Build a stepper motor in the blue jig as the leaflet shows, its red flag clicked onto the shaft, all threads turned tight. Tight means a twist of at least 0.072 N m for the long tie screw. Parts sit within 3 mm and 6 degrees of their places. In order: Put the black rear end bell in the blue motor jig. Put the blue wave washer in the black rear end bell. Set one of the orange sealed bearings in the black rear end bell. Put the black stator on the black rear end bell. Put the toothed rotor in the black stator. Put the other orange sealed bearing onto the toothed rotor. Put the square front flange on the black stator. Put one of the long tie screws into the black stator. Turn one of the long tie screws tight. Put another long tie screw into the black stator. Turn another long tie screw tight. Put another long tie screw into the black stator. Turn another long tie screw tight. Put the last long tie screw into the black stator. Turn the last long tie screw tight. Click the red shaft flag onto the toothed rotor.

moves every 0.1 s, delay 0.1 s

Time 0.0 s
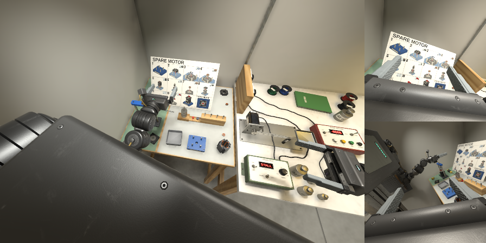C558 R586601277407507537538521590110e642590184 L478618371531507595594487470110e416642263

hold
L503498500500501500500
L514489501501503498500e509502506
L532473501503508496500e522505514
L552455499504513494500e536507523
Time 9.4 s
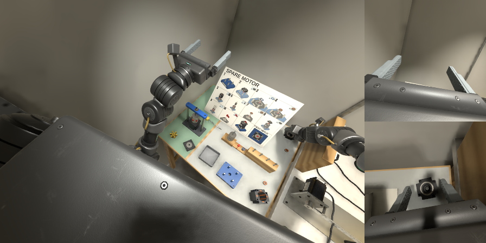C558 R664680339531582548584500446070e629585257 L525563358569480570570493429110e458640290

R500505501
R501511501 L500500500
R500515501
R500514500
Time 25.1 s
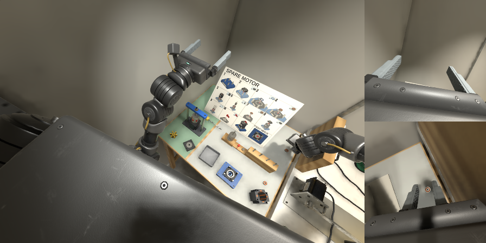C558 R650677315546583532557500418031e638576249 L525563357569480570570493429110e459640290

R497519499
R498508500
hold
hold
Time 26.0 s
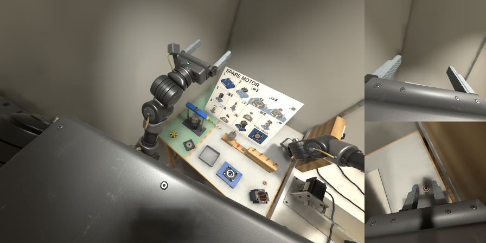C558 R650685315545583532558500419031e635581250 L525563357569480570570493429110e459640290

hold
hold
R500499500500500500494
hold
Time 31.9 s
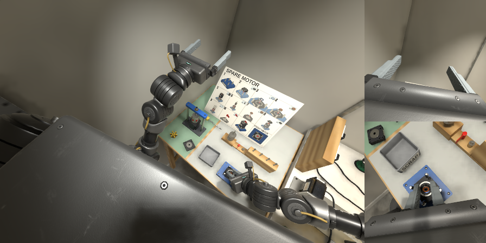C558 R559680283482583553595500532024e634603225 L525563357569480570570493429110e459640290

hold
hold
hold
hold
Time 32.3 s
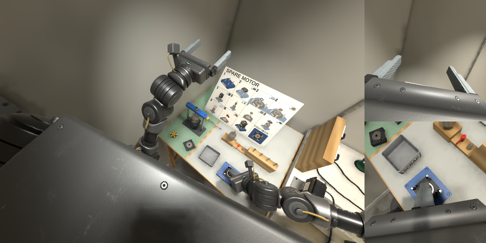C558 R559678284482583553595500532000e634602226 L525563357569480570570493429110e459640290

hold
R500501500
R500503500
R500505500
R500506500
R500506500
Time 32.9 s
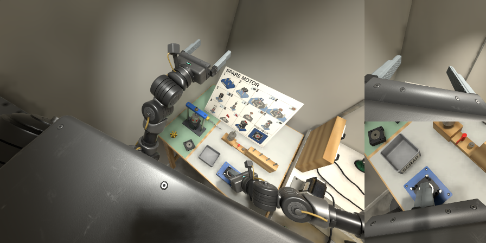C558 R559679284482583553595500532000e634603226 L525563357569480570570493429110e459640290

R500508499
R500510499
R500512499
R500515499
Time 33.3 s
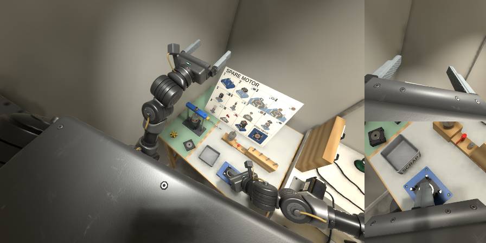C558 R559680285482582554595500532000e634604226 L525563358569479570570493429110e459640291

R500517499
R500520499
R500501500498500500500
hold
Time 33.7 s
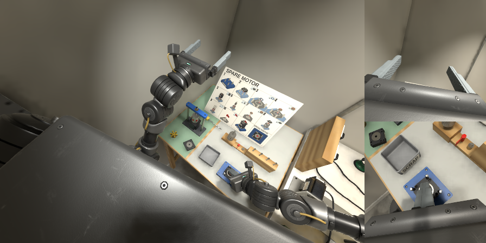C558 R559679284482582555595500532000e635604225 L525563358569479570570493429110e459640291

hold
hold
hold
hold
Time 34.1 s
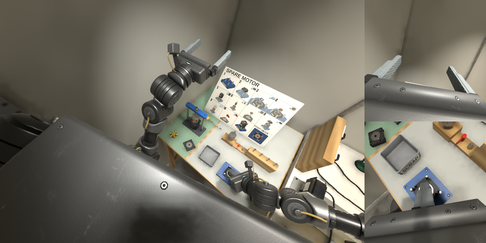C558 R559679284482582554595500531000e634604225 L525562357569480570570493429110e459640291

R500503499499499500500
R500506499
R500508499
R500511499
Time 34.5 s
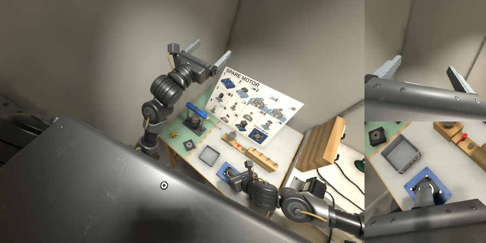C558 R559680284481582554595501532000e634603225 L525563357569479570570493429110e459640291

R500514498499500499500
R501515498
R501516498
R501517498
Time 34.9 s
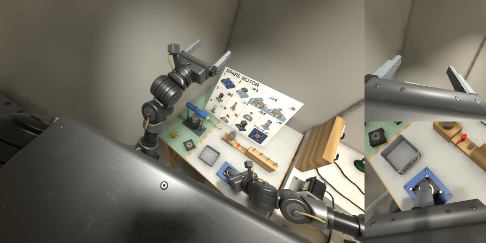C558 R559680285482581555595500532000e634605225 L525563358569479570570493429110e459640291

hold
R501516497
hold
hold
R501489499498503500500
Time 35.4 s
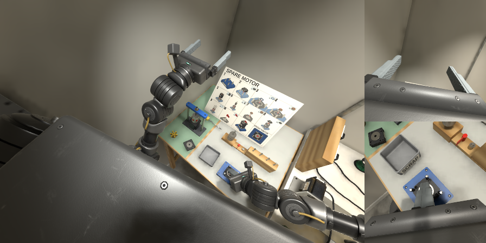C558 R559680285482581555595500532000e634605225 L525563358569479570570493429110e459640291

R501480497499505500500
R501479500500505501500
hold
hold
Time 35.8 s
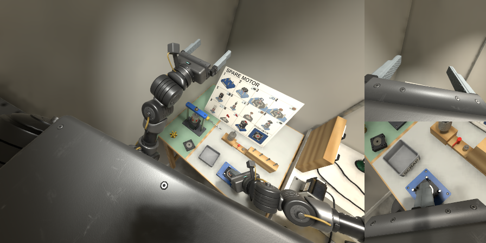C558 R559675283484582555596501527000e634603223 L525563357569480570570493429110e458640290

R499500500
hold
hold
hold
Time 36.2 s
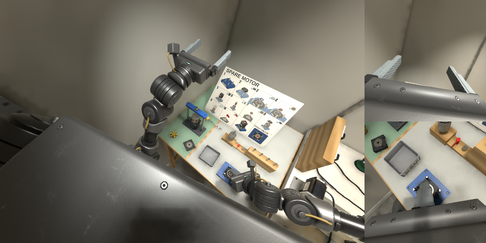C558 R559674284484582555596501526000e635603224 L525563357569480570570493429110e459640290

Re498499499 L500497499e500497499
Re497497498 L499493499e500492499
Re496495497 L499489500e499488499
Re496494497 L500489500e499488499
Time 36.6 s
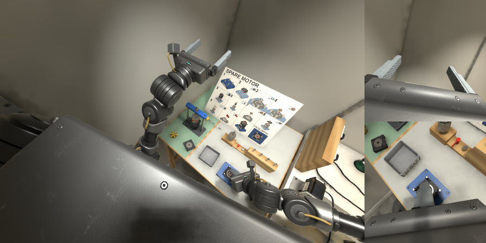C558 R559676284484582555596501527000e634604224 L525562357569480570570493429110e459640291

L500491500e500490499
Le500495499
hold
hold
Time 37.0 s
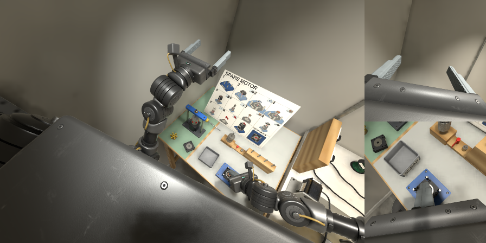C558 R559680284484582555596501527000e633606223 L525563357569480570570493429110e459640290

hold
R500499500500501500527
R500496498498507499500
R501492496496513499500
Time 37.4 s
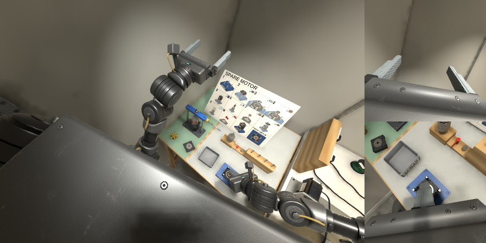C558 R559679284486582555597501523013e633606223 L525563357569480570570493429110e458640290

R500490495494516499500 L500500500
R500491496494515498500
R501494499497510498500e491511503
R501498500e490520479
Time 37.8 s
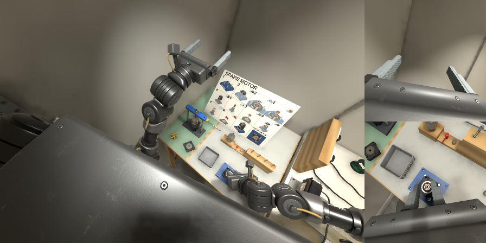C558 R559675283498586551600500505027e630608228 L525563357569480570570493429110e459640290

Re489524465
Re487523467
Re485523467
Re483522468
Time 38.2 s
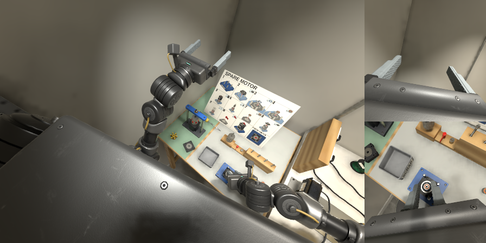C558 R559676282498586551600500504027e626615218 L525563358569480570570493429110e458640291

Re480521468
R500499501e478521470
Re475520471
Re473520471
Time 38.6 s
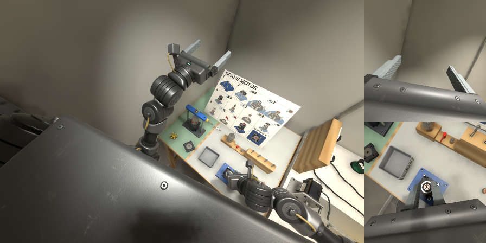C558 R559676282498586551600500504027e616626203 L525563357569480570570493429110e459640290

Re470519472
Re467519474
Re464518475
Re461517476
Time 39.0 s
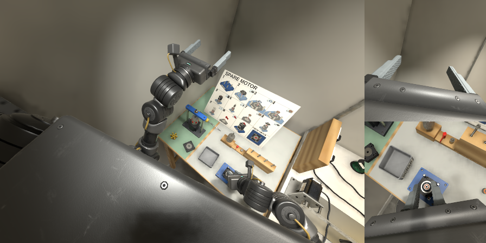C558 R559676282498586551600500504027e607631195 L525563357569480570570493429110e459640290

Re458516478
R501497497499505500531e460514484
R503492491495517500500
R504488484492527501540
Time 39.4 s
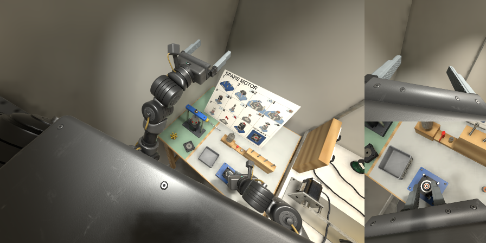C558 R560675281502587549600500495038e586639185 L525563357569480570570493429110e459640290

R504487480490532502532
R504488480490530502500
R504491484492525502500
R503494489495517502500
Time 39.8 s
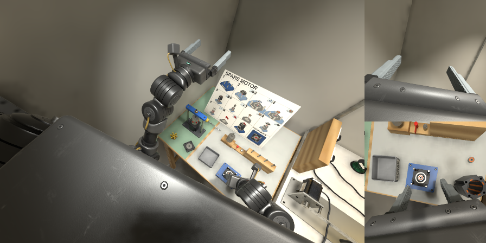C558 R561671274515593535592500461070e576642185 L525563357569479570570493429110e459640290

R502497495497509501500
R500499498
hold
hold
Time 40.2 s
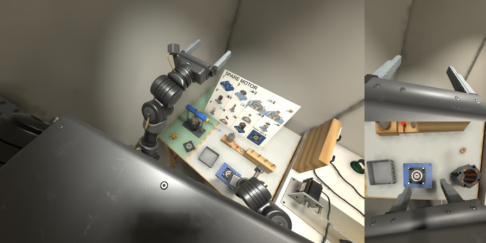C558 R562670271517594530587500450070e571643186 L525563357569480570570493429110e459640290

hold
R500500501e515498502
Re533494506
Re544492510
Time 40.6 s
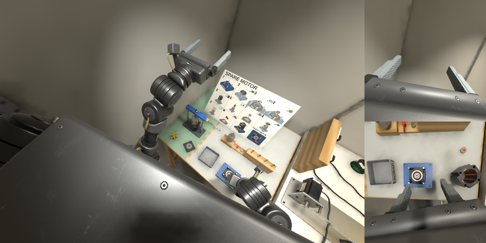C558 R562670272517594530587500450070e574642186 L525563357569479570570493429110e459640290

Re544490513
Re541489515
Re539488518
Re537487521
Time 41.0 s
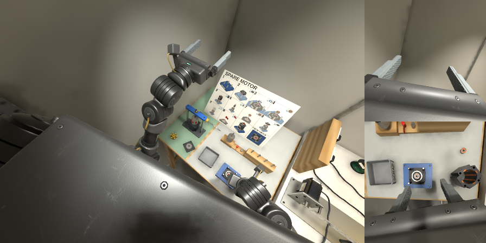C558 R562670272518594530587500450070e594637193 L525563357569480570570493429110e459640290

Re534487523
Re531486524
Re528485526
Re525484527
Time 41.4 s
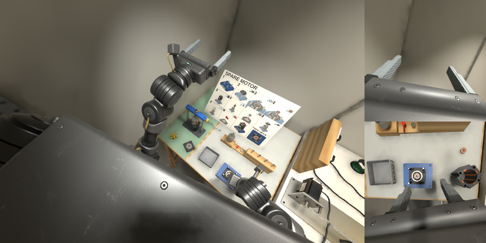C558 R562670272518594530587500450070e605633200 L525563357569480570570493429110e459640290

Re523484529
Re520484530
Re518484531
Re515483532
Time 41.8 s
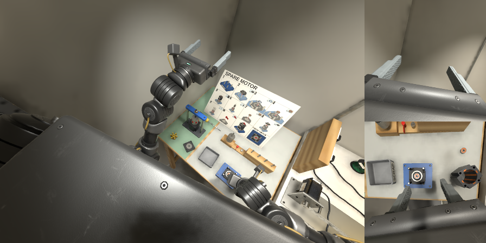C558 R562670272517594530587500450070e616625215 L525563357569480570570493429110e459640290

Re513483534
Re510482535
Re507482536
R500500499500500500500e505482536
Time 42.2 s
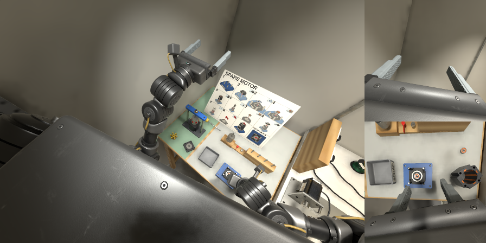C558 R562670272517594530587500450070e620620225 L525563357569480570570493429110e459640290

R510500498502498499500e512483515
R525499496504495498500e523481489
R544499493507492497500e536473465
R555499491509490496500e540468451
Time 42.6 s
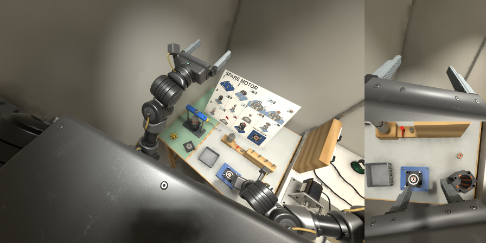C558 R568670270518592534589500454070e626612231 L525563357569480570570493429110e459640290

R547499492508491496500e528477456
R527499495505494498500e509494476
R510499502504496499500e502496503
R502499506504497500500e510473534
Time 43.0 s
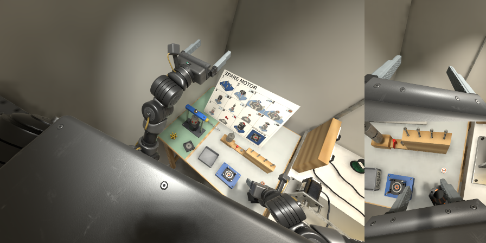C558 R583669268517588545593500464070e635604217 L525563358569480570570493429110e458640291

R509500502502498499500e517448551
R518501496e516452532
R517501493500499499500e511475502
R511501493501499499500e508494484
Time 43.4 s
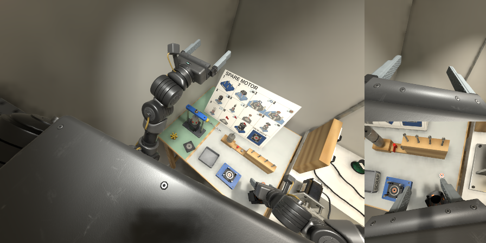C558 R588669268517586548594500466070e641589228 L525563357569480570570493429110e459640289

R509499496502498499500e506497480
R509499498502498499500e506496481
R510499499502498499500e506496482
R510500499502498500500e506494483
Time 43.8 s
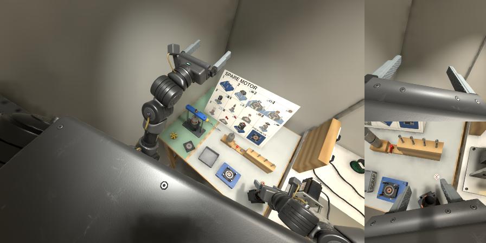C558 R593669267517585551595500469070e644587221 L525563357569479570570493429110e459640290

R516501498503497499500e509491473
R523500496504496499500e509488460
R521500495504496499500e507489465
Re503494482
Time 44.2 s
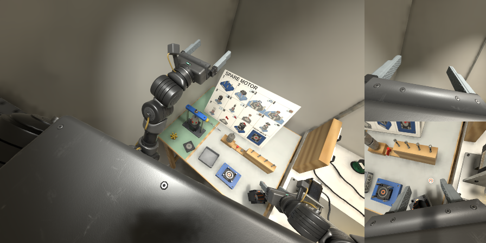C558 R600669266515582555596500474070e647583208 L525563357569479570570493429110e458640290

R502499500
hold
hold
hold
